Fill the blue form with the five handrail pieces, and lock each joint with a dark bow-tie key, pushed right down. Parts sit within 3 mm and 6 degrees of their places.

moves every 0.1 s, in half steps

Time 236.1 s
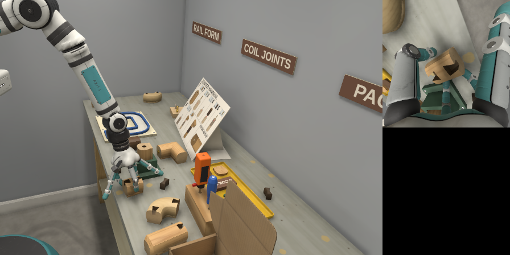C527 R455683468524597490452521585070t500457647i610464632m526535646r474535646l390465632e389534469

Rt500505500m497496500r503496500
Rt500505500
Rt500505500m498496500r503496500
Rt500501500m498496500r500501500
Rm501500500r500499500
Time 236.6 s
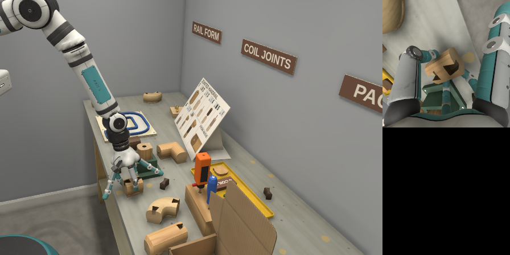C527 R455683468524597490452521585062t500462647i610465632m523531647r477533647l390465632e389534469

Rt500508497i501499498m497496498r503495498l498499498
Rt500515494i499500501m493491496r507489496l501500501
Rt500519493i496501504m491487495r510486495l504501503
R498496500i495502504l506502505
R498480500i494502505r508487495l506502505
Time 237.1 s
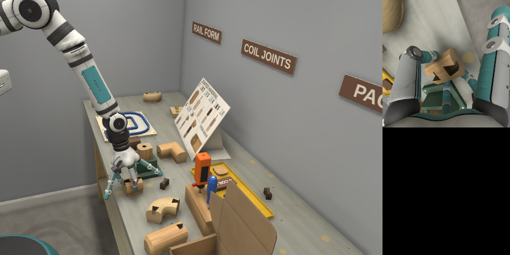C527 R455683468524597490452521585057t500464646i606466635m521531646r479531646l394466635e389534469

R498462500i494502504m493487495r506487495l506502505
R497442503500498498500i494502504m494487495
R495424513500494498500
R491408535503486495500i495502503r505486495
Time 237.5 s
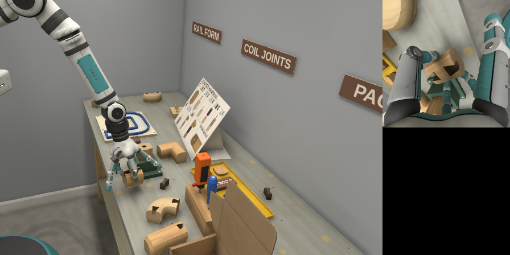C527 R455671469525596491450521584057t500464646i599468640m521531646r480531646l399467640e384525469

R489402559504478491500i495502503
R487402575505472489500
R484408585503470488500t500517493i496501502m495486495
R486424595503468488500
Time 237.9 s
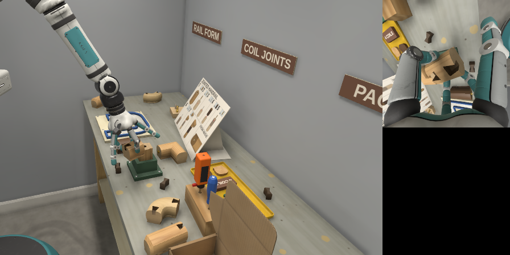C527 R452650485534594499436524573057t500464646i594470643m521531646r479531646l400467640e372509474

R487442606502466490500
R489462615501468494500i497501501r504486495
R490478621501468496500
R493490624500468498500i497501501m496486495
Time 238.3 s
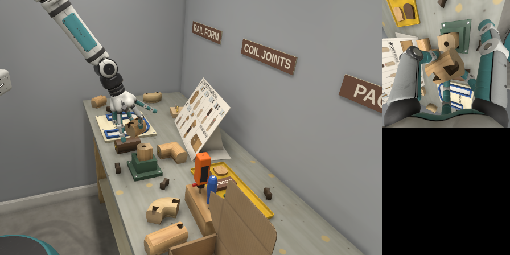C527 R450641511538592509421527555057t500464646i591471644m521530646r479531646l400467640e366505482

R491500624499468498500
R491506624498468500500
R491506624498468500500
R489508623498468501500
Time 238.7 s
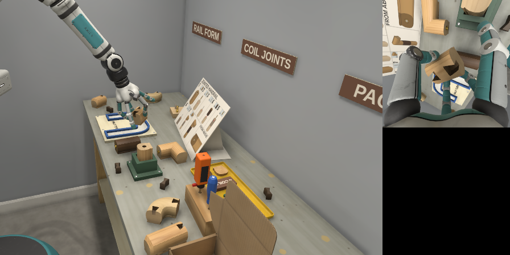C527 R449643539535592516410528534057t500464646i589471645m521530646r479531646l400467640e366511494

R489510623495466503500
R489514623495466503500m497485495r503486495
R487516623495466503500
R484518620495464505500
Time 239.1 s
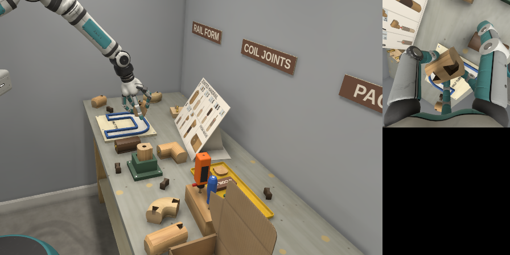C527 R447646567528594519404527508057t500464646i589471645m521530646r480530646l400467640e367522507

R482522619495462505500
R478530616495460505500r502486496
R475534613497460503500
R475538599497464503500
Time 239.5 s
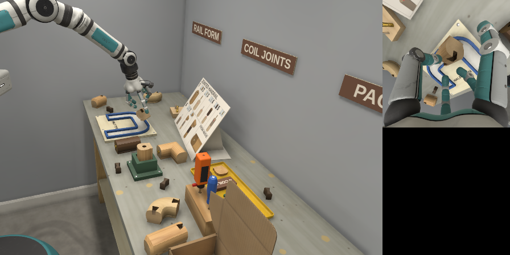C527 R443652591519596521404523482044t500472643i589471645m520523644r480524644l400467640e368540519

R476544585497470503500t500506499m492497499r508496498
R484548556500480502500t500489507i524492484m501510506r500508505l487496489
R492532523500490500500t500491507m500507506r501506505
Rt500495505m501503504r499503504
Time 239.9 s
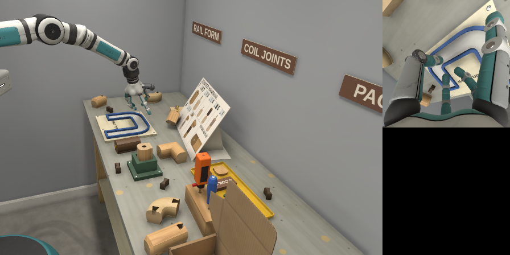C527 R438663607512597522410520462039t500474645i606466635m517523646r483522646l392465633e368559525

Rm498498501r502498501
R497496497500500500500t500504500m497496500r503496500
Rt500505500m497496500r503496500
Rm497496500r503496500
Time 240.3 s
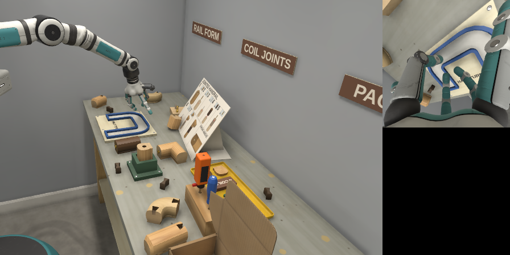C527 R438663607512597522410520462033t500476646i613463629m515520647r485520647l387463629e368559525

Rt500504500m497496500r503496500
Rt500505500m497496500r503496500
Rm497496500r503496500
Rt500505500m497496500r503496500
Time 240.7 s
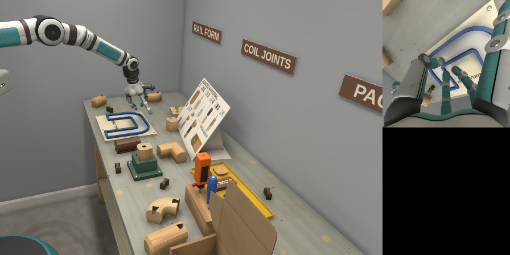C527 R438663607512597522410520462022t500482646i613463629m512516647r489516647l387463629e368559525

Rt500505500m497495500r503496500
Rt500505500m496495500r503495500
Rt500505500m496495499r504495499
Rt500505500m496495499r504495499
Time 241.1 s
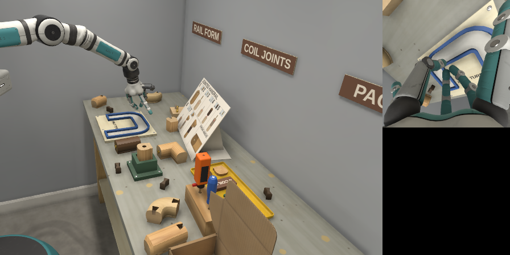C527 R438663607512597522410520462010t500488647i613463629m508510647r492511647l387463629e368559525

Rt500505500m496495500r504495500
Rt500505500
R504492491500500498500t500495500m501503499r499503499
R514484479500498492500t500490500m504507499r496507499
